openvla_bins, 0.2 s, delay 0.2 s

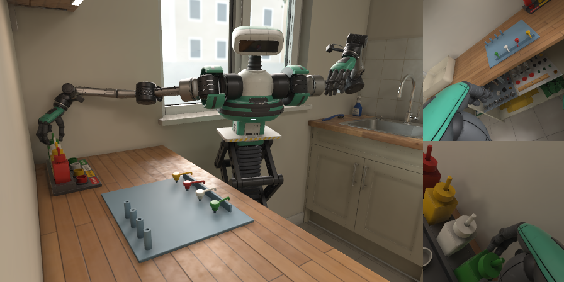R -663 -5 1198, -1 97 26, -50 22 -84, 43, tips 15 18 124, 24 75 126, 6 76 126, -10 40 66, -21 39 59. L 491 -197 1131, -1 97 26, 75 -17 64, 96, tips 15 12 123, 21 -106 124, 4 -106 125, -13 -107 122, -28 -104 102. Base. Camera 438, 0 -97 -26

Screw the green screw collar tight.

128 128 128 128 127 128 93 128 133 128 128 124 128 128 123 128 128 128 128 128 128 128 128 128 128 128 128 128 255 128 128 128 128 128 128 128 128 128 128 128 128 128 128 128 128 128 128
